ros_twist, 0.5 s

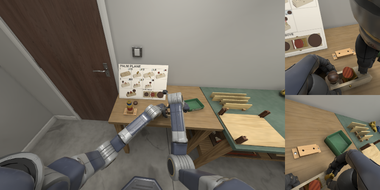R 565 -203 60, 0 1 -100, 63 -78 -1, 9, tips 14 35 123, 24 57 124, 6 60 125, -10 42 56, -22 41 52. L 562 -123 28, 4 -53 -85, -100 -7 -1, 32, tips 15 -23 124, 24 -69 125, 7 -70 125, -10 -43 56, -22 -42 51. Base. Head 6 43. Camera 116 9 626, 73 8 -68, 11 -99 0

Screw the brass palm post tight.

right_twist: {linear: {x: -0.001, y: 0.001, z: 0.000}, angular: {x: 0.00, y: 0.01, z: 1.14}}
right_gripper: {position: 0.010}
right_thumb: {thumb_x: -0.005, thumb_y: -0.008, thumb_z: 0.001}
right_index: {index_x: 0.001, index_y: 0.006, index_z: 0.001}
right_middle: {middle_x: 0.000, middle_y: 0.011, middle_z: 0.003}
right_ring: {ring_x: 0.000, ring_y: 0.000, ring_z: 0.002}
right_little: {little_x: 0.000, little_y: 0.000, little_z: 0.000}
left_twist: {linear: {x: 0.000, y: 0.000, z: 0.000}, angular: {x: 0.00, y: 0.00, z: 0.00}}
left_gripper: {position: 0.017}
left_thumb: {thumb_x: 0.000, thumb_y: 0.000, thumb_z: 0.000}
left_index: {index_x: 0.000, index_y: 0.000, index_z: 0.000}
left_middle: {middle_x: 0.000, middle_y: 0.000, middle_z: 0.000}
left_ring: {ring_x: 0.000, ring_y: 0.000, ring_z: 0.000}
left_little: {little_x: 0.000, little_y: 0.000, little_z: 0.000}
cmd_vel: {linear: {x: 0.000, y: 0.000}, angular: {z: 0.000}}
head: {pan: 0.00, tilt: 0.00}
